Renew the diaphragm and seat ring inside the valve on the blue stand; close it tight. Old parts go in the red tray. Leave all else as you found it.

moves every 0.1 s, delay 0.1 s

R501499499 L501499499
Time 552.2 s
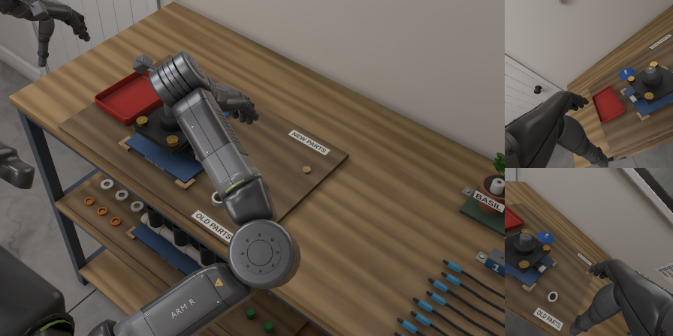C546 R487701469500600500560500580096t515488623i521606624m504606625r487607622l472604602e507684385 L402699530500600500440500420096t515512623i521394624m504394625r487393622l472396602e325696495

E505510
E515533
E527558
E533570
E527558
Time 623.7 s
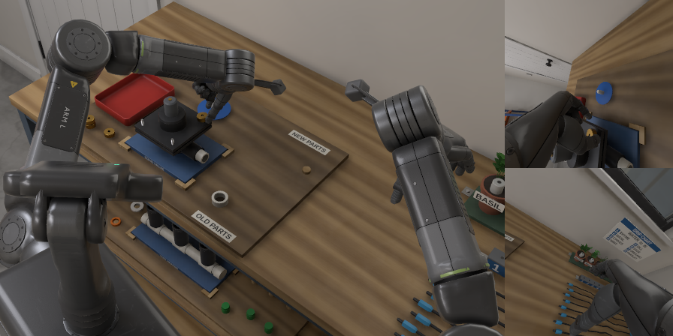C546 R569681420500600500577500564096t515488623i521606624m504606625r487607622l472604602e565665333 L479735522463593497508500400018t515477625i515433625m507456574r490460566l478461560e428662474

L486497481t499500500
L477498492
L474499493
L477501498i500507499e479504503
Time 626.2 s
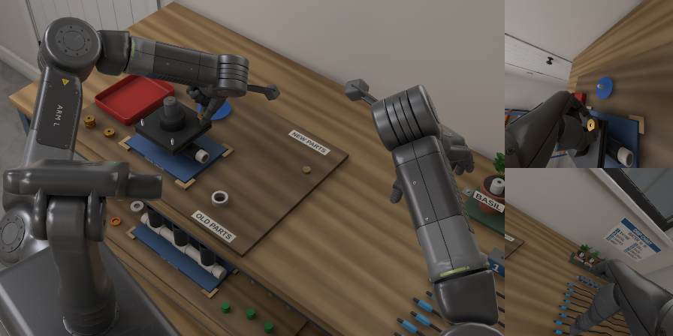C546 R569681420500600500577500564096t515488623i521606624m504606625r487607622l472604602e565665333 L475735518463593497509500400009t515470624i516437625m507456571r490460563l479461557e424661474

L499498500500480500500m500500497r500500497l500500498
L500497500500479500500m500500497l500500498
L499497500500479500500m500500497r500499497l500499498
L499496500500480500500
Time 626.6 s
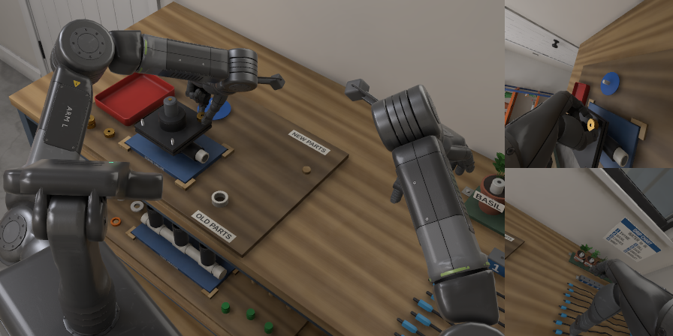C546 R569681420500600500577500564096t515488623i521606624m504606625r487607622l472604602e565665333 L475735519465593487536500407009t515470624i516437625m507456566r490460559l479461554e432662474

L499490500500487500500m500500497l500499499
L500484499500496500500r499499499l500499499
L503483500501506500500
L507489501501514500500
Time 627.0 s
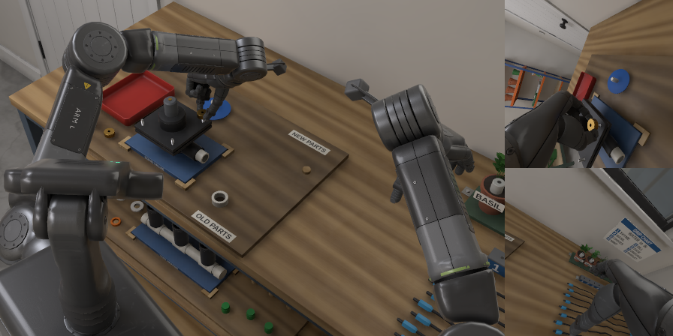C546 R569681420500600500577500564096t515488623i521606624m504606625r487607622l472604602e565665333 L475731519468593482548499413009t515470624i516437625m507456563r490459557l479459552e433661473

L513498504500525500500m500499499r500499499l500499499
L518505506500534500500
L521511508500540500500
L521514507501542500500
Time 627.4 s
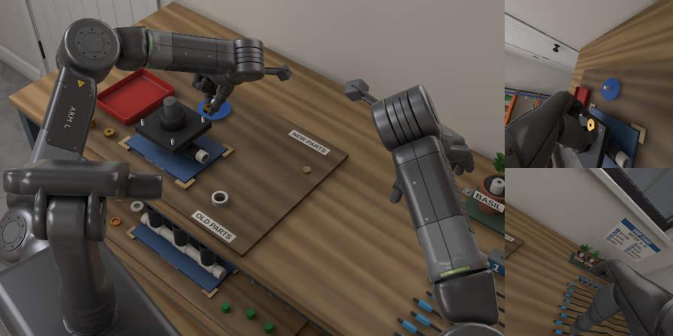C546 R569681420500600500577500564096t515488623i521606624m504606625r487607622l472604602e565665333 L480731521463593495514500401010t515470624i516437625m507455562r490458556l478458551e430660473

L520518507500543500500
L519521506500543500500e477515508
L517526506500544499500
L515530506500543499500
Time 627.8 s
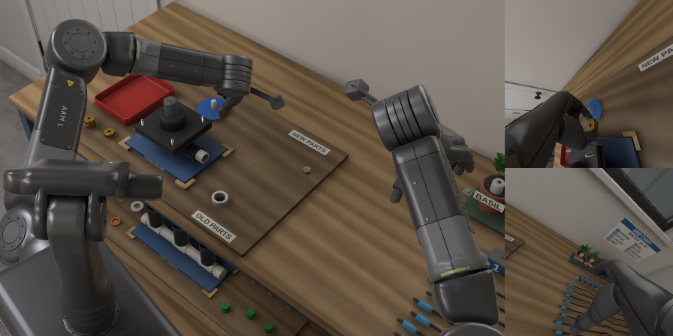C546 R569681420500600500577500564096t515488623i521606624m504606625r487607622l472604602e565665333 L488737525464592513464499407010t515470624i516437625m507455562r490458556l478458551e424663475

L511532505500538499500
L508534502500532499500
L504528500500519499500
L501520499500508499500e503506502
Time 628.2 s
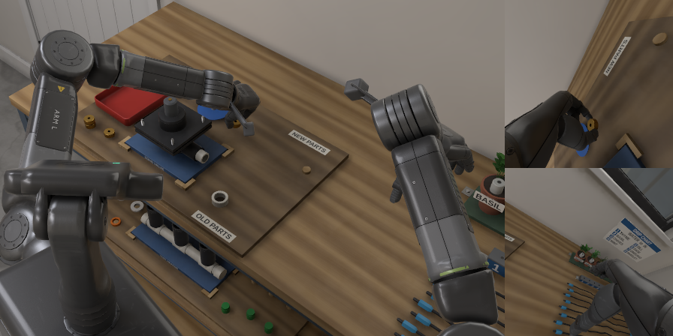C546 R569681420500600500577500564096t515488623i521606624m504606625r487607622l472604602e565665333 L493750528476593529422499437010t515470624i516437625m507455562r490458556l478458551e417671478

L500509499e504500500
L500502499e502500500
hold
hold
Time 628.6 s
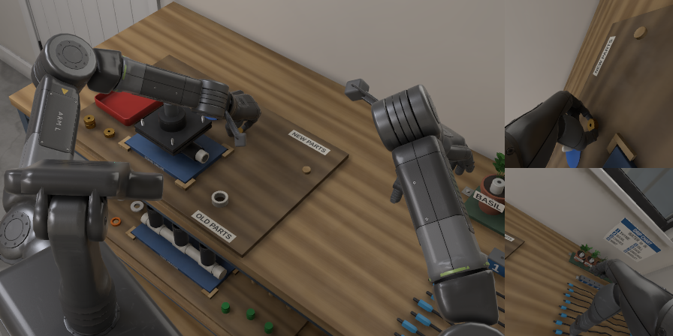C546 R569681420500600500577500564096t515488623i521606624m504606625r487607622l472604602e565665333 L494756528479593531418500443010t515470624i516437625m507455562r490458556l478458551e418673479

hold
hold
Lt501493498i501507498
L500498498501499500500t501500500i500501500
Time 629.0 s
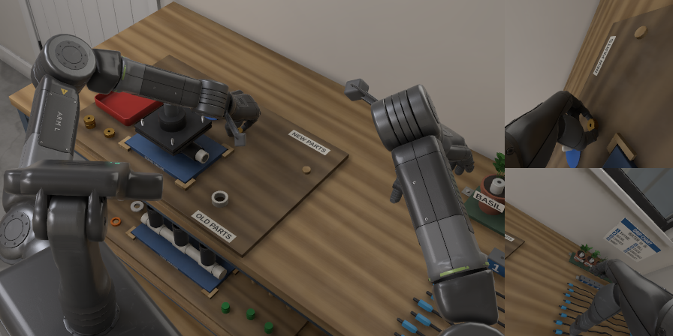C546 R569681420500600500577500564096t515488623i521606624m504606625r487607622l472604602e565665333 L494756528479593530418500443010t515470624i516437625m507455562r490458556l478458551e418673479

Lt500501500i500499500
Lt500501500i500498500
L500499499t500502500i500498500
Lt500503500i500498500
Lt500508500i500492500m500501504r500500503l501502502
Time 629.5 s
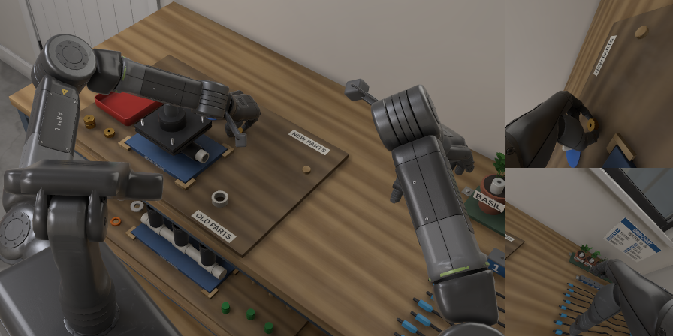C546 R569681420500600500577500564096t515488623i521606624m504606625r487607622l472604602e565665333 L494756528479593531418501442014t515473625i516434625m507455562r490458556l478458551e418673479

Lt500508500i500491500m500502507r500501504l501503503
Lm499501508r500503504l500501504
Lm499500507r500501505l500501503
Lr500500504
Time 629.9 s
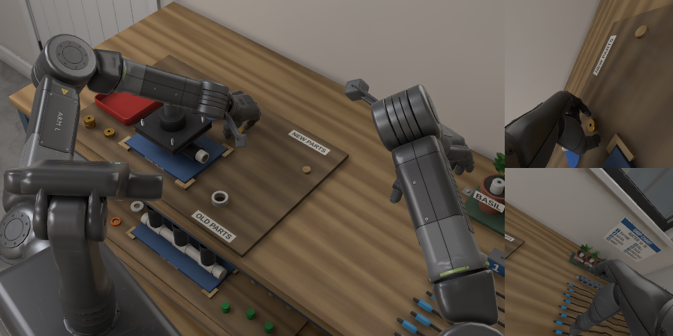C546 R569681420500600500577500564096t515488623i521606624m504606625r487607622l472604602e565665333 L494756528479593531418501442025t515481625i516425626m506456570r490460561l478461555e418673479

Lm500500503r500499503l500500502
Lr500500502l501500502
Lr500500502
L499498498l501500502
Lr500500501
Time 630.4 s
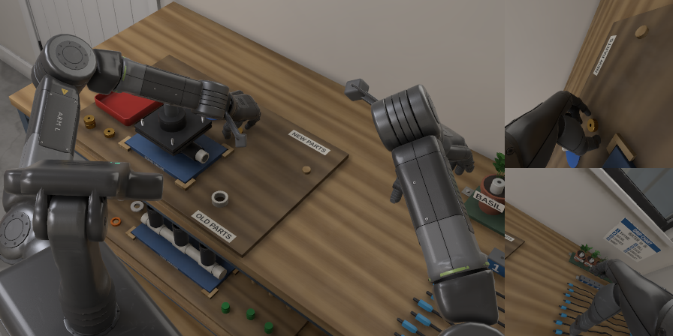C546 R569681420500600500577500564096t515488623i521606624m504606625r487607622l472604602e565665333 L494756528479593531418501442026t515481625i516425626m506456574r490460565l479461558e418673479

hold
Ll500500501
hold
L500494499
L500487499
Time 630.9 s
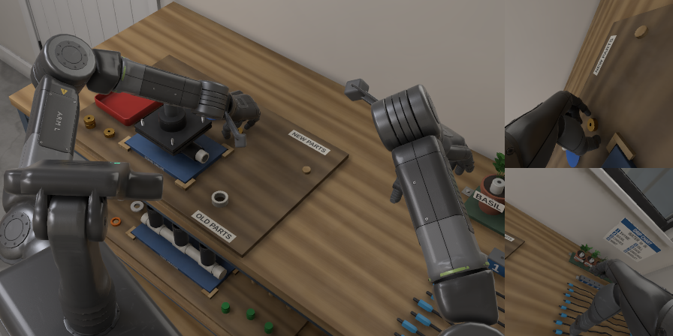C546 R569681420500600500577500564096t515488623i521606624m504606625r487607622l472604602e565665333 L493756528479593531418500442026t515481625i516425626m506456574r490460566l479461559e417673479

L498474498499499499500
L495460497497498498500
L488450496496496497500
L481449494495495495500
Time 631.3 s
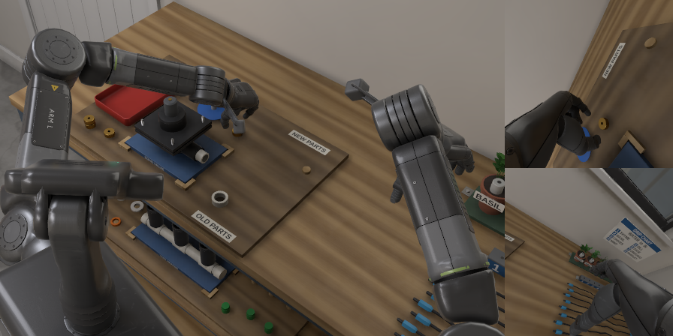C546 R569681420500600500577500564096t515488623i521606624m504606625r487607622l472604602e565665333 L492742528480594528420501440026t515481625i516425626m506456574r490460566l479461559e412667476

L473452492493494494500
L467456490492494493500
L462460489491493493500
L459465488491492493500
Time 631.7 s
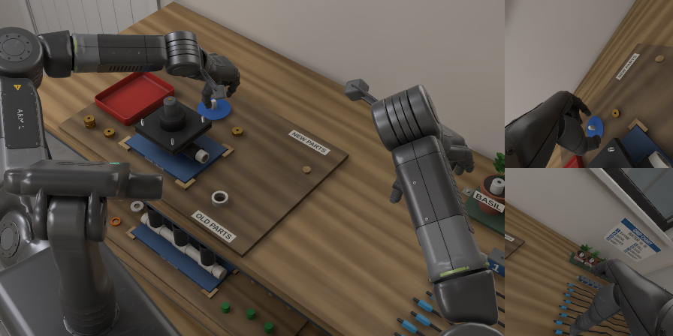C546 R569681420500600500577500564096t515488623i521606624m504606625r487607622l472604602e565665333 L479725524488598517425502433026t515481625i516425626m506456574r490460566l479461559e394667472

L456470487491492493500
L454474486491492492500
L458482487492493493500
L467492489493495495500
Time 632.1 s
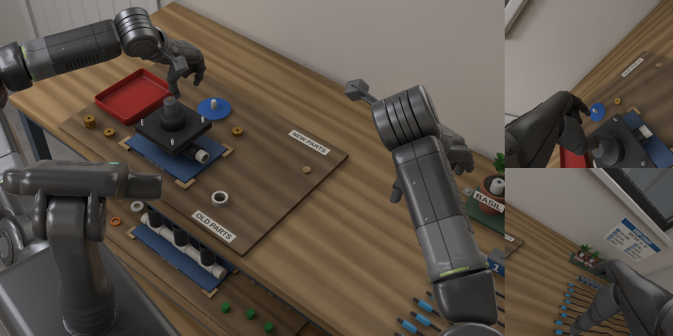C546 R569681420500600500577500564096t515488623i521606624m504606625r487607622l472604602e565665333 L463715518498600504433502426026t515481625i516425626m506456574r490460566l479461559e376680468

L479499493495497497500
L490501496498498499500
hold
hold
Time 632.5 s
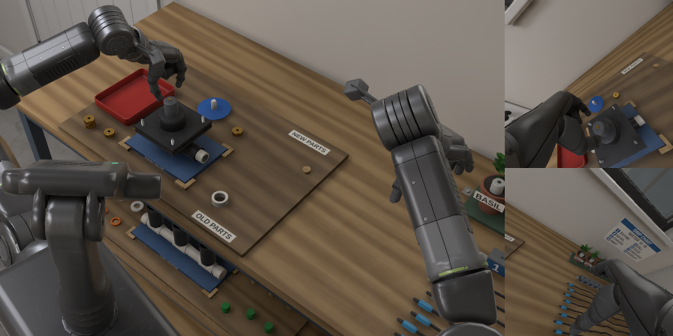C546 R569681420500600500577500564096t515488623i521606624m504606625r487607622l472604602e565665333 L457715517501600500435501424026t515481625i516425626m506456574r490460566l479461559e372688466

hold
hold
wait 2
L499498500
hold
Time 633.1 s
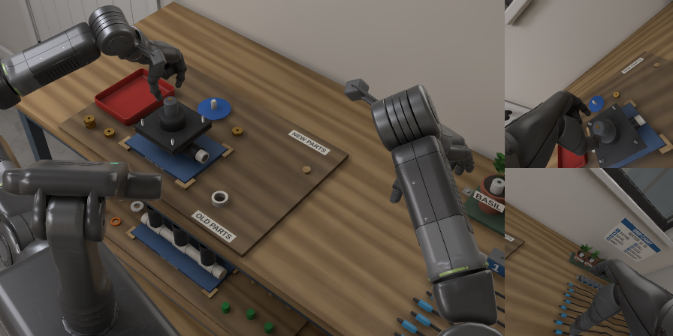C546 R569681420500600500577500564096t515488623i521606624m504606625r487607622l472604602e565665333 L457715517500600500435500424026t515481625i516425626m506456574r490460566l479461559e372687466

hold
hold
L501505498
L501511497
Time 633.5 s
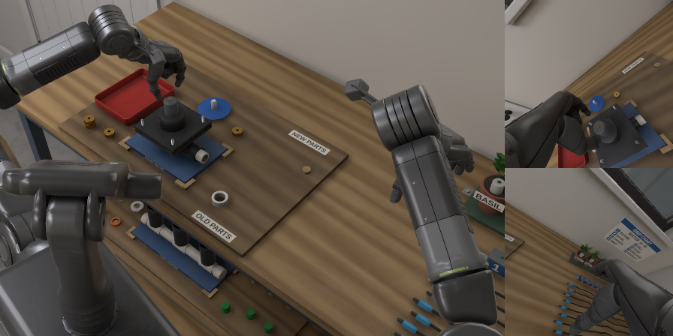C546 R569681420500600500577500564096t515488623i521606624m504606625r487607622l472604602e565665333 L457715517500600500435500424026t515481625i516425626m506456574r490460566l479461559e372687466

L501518497
L500520498
L500518499
L500513499
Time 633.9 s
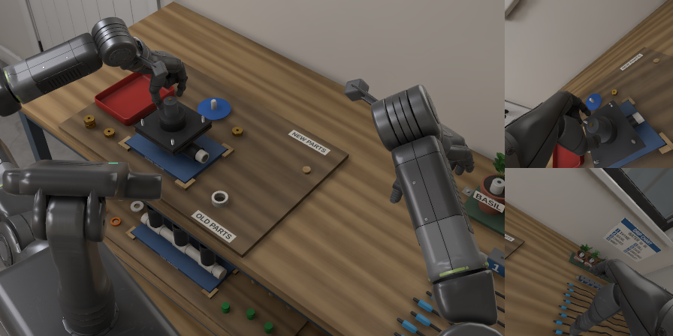C546 R569681420500600500577500564096t515488623i521606624m504606625r487607622l472604602e565665333 L457723517500600500435500424026t515481625i516425626m506456574r490460566l479461559e371691466

L500506498
L500502498
hold
hold
hold
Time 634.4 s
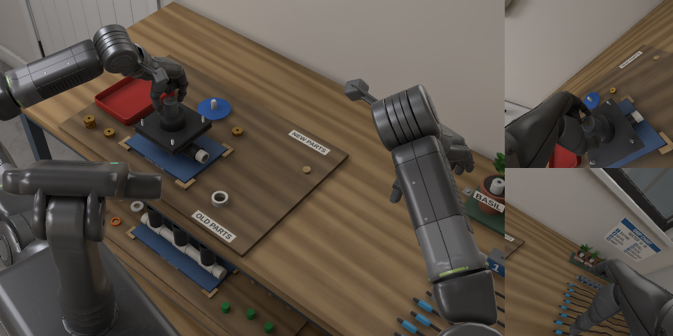C546 R569681420500600500577500564096t515488623i521606624m504606625r487607622l472604602e565665333 L457725517500600500435500424026t515481625i516425626m506456574r490460566l479461559e371692466

hold
hold
L501498498
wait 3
Lt500497500i500503500
Lt500495500i500505500
Lt500495500
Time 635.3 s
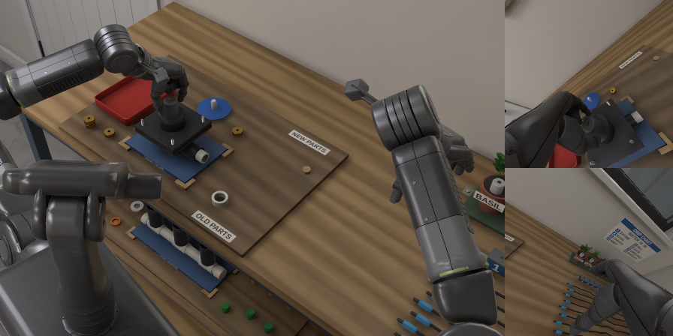C546 R569681420500600500577500564096t515488623i521606624m504606625r487607622l472604602e565665333 L458725517500600500435500424024t515480625i516426626m506456574r490460566l479461559e371692466

Lt499495500i499505500
Lt499495500i499505500
Lt500495500i500506500
Lt500501500i500506500
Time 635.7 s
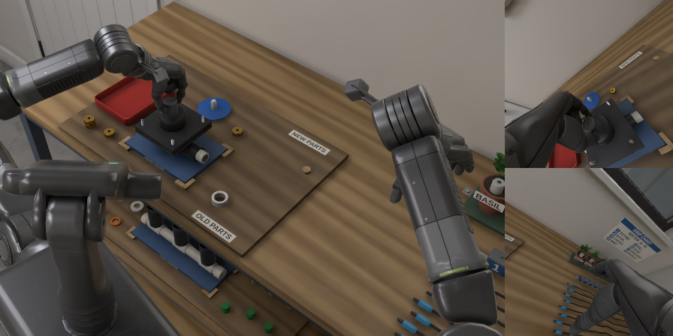C546 R569681420500600500577500564096t515488623i521606624m504606625r487607622l472604602e565665333 L458725517500600500435500424016t515474625i515432626m506456574r490460566l479461559e371692466

Lt501492498i501509498r500500499l500500499
Lt501483495i502516495m500500497r500500497l500500498
Lt502474492i503521492l501500497
Lt502476492m500500497r500500497
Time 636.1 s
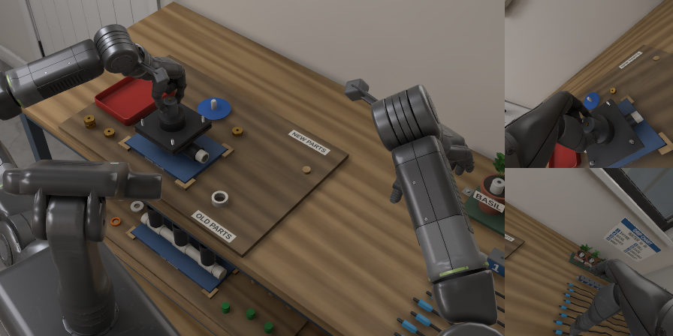C546 R569681420500600500577500564096t515488623i521606624m504606625r487607622l472604602e565665333 L458725517500600500435500424013t515473624i515435625m506456572r490460564l479461557e371692466

L500493499t503475492i504522492m500500497r500500497l501499497
L500486499m500500497r500500497
L500477499t502476492m500500497r500500497l500500498
L502473497m500500497r500500497l500500498
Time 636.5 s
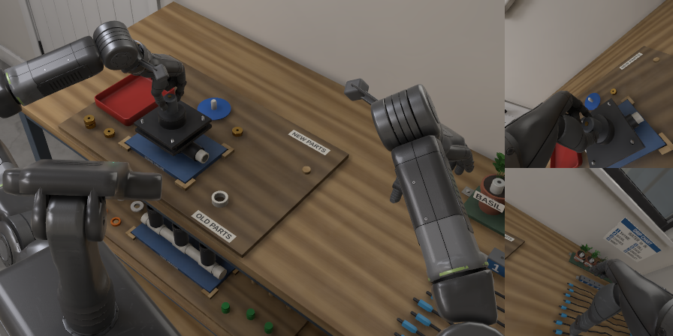C546 R569681420500600500577500564096t515488623i521606624m504606625r487607622l472604602e565665333 L458722517500600500435500424013t515473624i516435625m506456568r490460560l479460554e372690466

L512472494e510476504
L525476489m500500497r500499498l500499498
L541485483500500501500
L551493480
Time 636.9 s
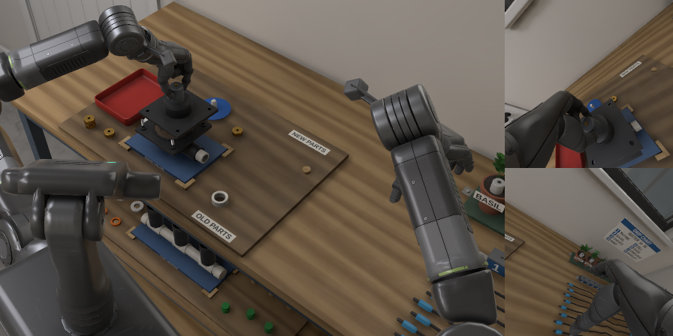C546 R569681420500600500577500564096t515488623i521606624m504606625r487607622l472604602e565665333 L466713514500600500435500424013t515473624i516435625m506456565r490459558l479460552e377677468

L557502478t503476492m500499498r499499499l500499499
L556510477
L554518478
L550526479r500499499e547485508
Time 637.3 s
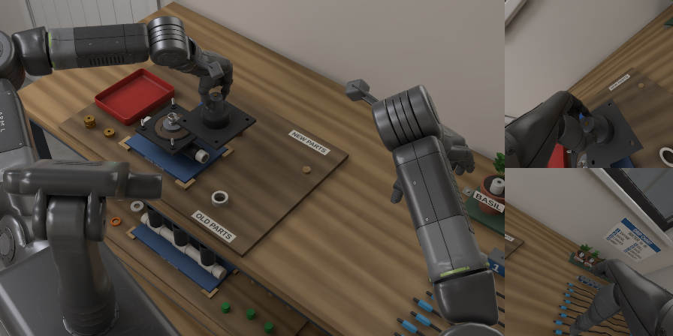C546 R569681420500600500577500564096t515488623i521606624m504606625r487607622l472604602e565665333 L486716506499600500435499424013t515473624i516435625m506455563r490458557l478459551e391664470

L543535483
L535543485
L523546491
L512544494
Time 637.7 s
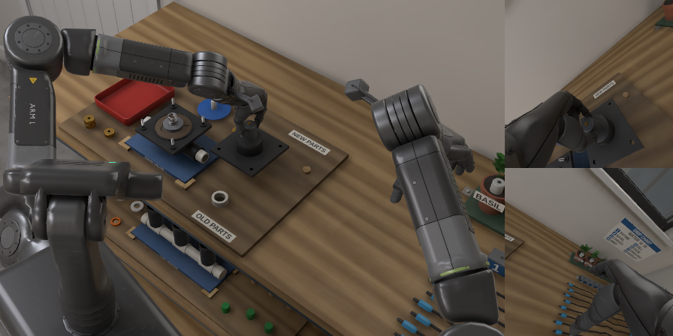C546 R569681420500600500577500564096t515488623i521606624m504606625r487607622l472604602e565665333 L503733500499600500435499424013t515473624i516435625m506455563r490458556l478459551e412660474

L504533497
L500520498
L499508499
hold
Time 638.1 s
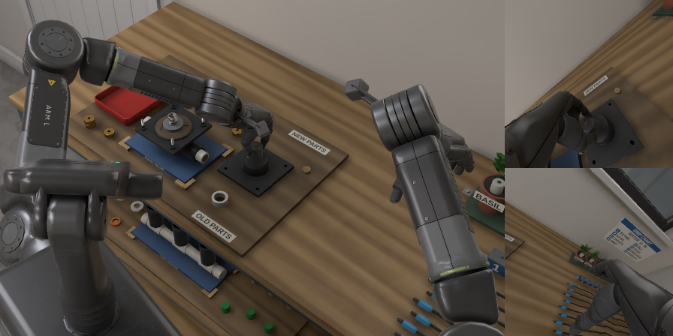C546 R569681420500600500577500564096t515488623i521606624m504606625r487607622l472604602e565665333 L504744499500600500435500424013t515473624i516435625m506455563r490458556l478459551e416663475

hold
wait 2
L500499499t501488497i501512497
Lt500499500i500501500
Lt500501500i500499500
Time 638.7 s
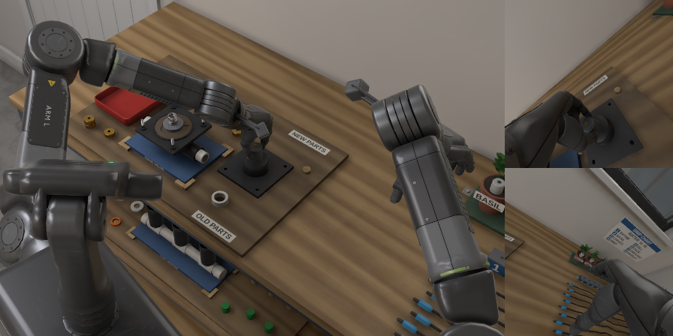C546 R569681420500600500577500564096t515488623i521606624m504606625r487607622l472604602e565665333 L504744499500600500435500424014t515473624i515434626m506455563r490458556l478459551e416664475

Lt500501500i500499500
Lt500502500i500498500
Lt500502500i500498500
Lt500507500i500492500m500501504r500500503l500500502
Li500494500m500501506r500501504l500501503
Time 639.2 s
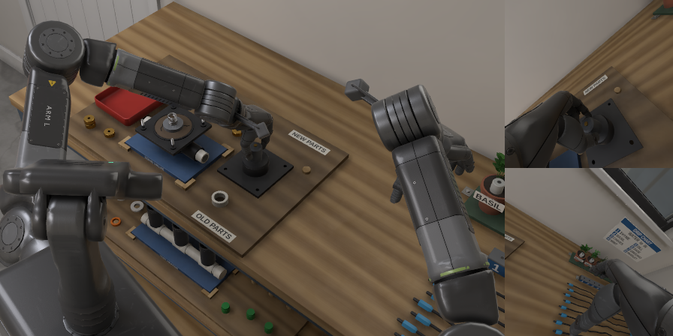C546 R569681420500600500577500564096t515488623i521606624m504606625r487607622l472604602e565665333 L504744499500600500435500424021t515478625i515429626m506456564r490458557l478459551e416664475

Lm500500506r500503504l501502506
Lt501501500m500500506r500501505
Lm500500505r500501505l500500503
Lm500500504r500499503l500500502
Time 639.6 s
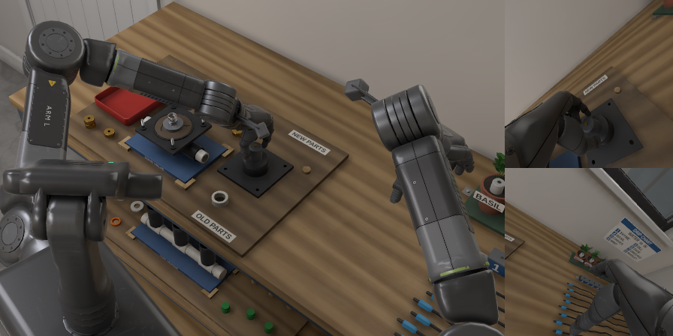C546 R569681420500600500577500564096t515488623i521606624m504606625r487607622l472604602e565665333 L504744499500600500435500424027t515482625i515425626m506456571r490460562l479461557e416664475

L500492499m500500502r500500502l500500502
L500481499r500500502
L493473501
L481473505
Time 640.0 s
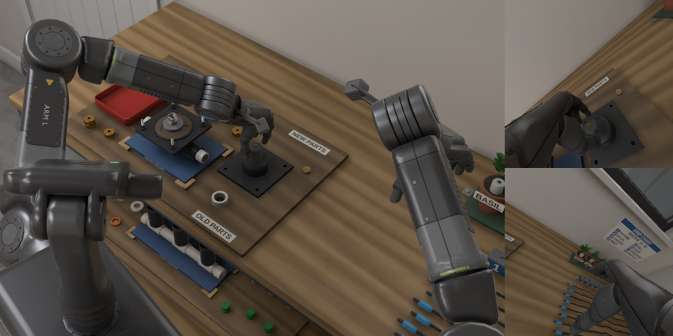C546 R569681420500600500577500564096t515488623i521606624m504606625r487607622l472604602e565665333 L504738500500600500435500424026t515482625i515425626m506456574r490460566l478460559e414662474

L466477511
L453480517
L445485520
L442488521e442533492
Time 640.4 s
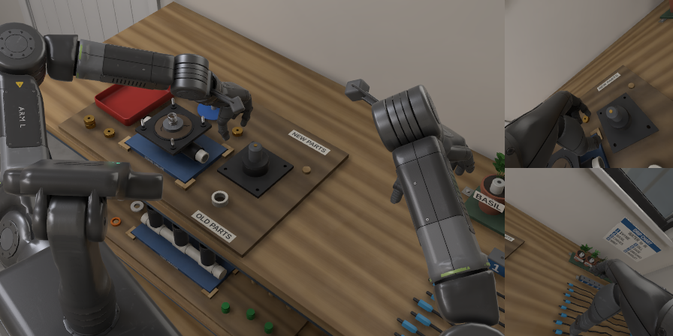C546 R569681420500600500577500564096t515488623i521606624m504606625r487607622l472604602e565665333 L490731505500600500436500424026t515482625i515425626m506456574r490460566l478460559e401663473

L442490521e444542490
L442491520
L449492517
L458495514
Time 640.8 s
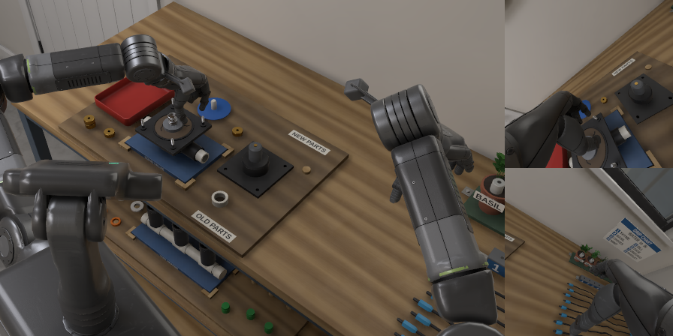C546 R569681420500600500577500564096t515488623i521606624m504606625r487607622l472604602e565665333 L465727514501600500435500424026t515482625i515425626m506456574r490460566l478460559e375684468

L471496510
hold
L496498500
hold
